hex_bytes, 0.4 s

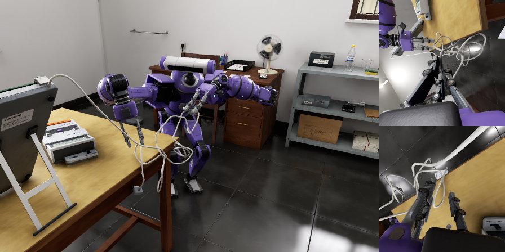R -225 522 1036, 24 96 -15, -94 19 -28, 40. L 15 457 1238, -61 41 -68, 27 91 30, 4. Camera 1376, 0 40 92, 100 -1 0

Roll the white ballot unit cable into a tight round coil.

7D67C092B7E47788E8C05801800801800800800F40
